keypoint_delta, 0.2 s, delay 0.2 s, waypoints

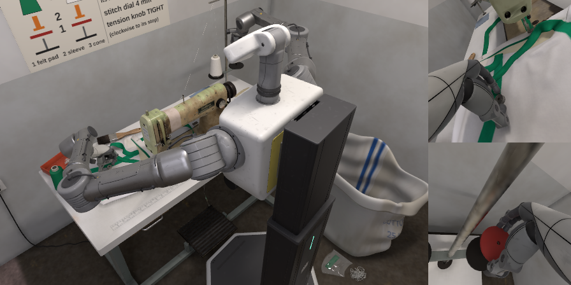R 95 814 1708, 0 100 0, -19 0 98, 72, tips 11 7 134, 26 94 135, 7 95 135, -11 46 60. L -502 1006 998, 0 100 0, -52 0 -85, 14, tips 16 -29 122, 18 -72 123, 7 -47 80, -11 -43 71. Base. Camera 1776, -2 66 75, 100 4 0

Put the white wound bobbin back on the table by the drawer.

R500506500497499514503500485t500513500i499494500m499495499r500500500 L500500500503501504498501496t501499500i500500500m500500499r500500500 B500500500
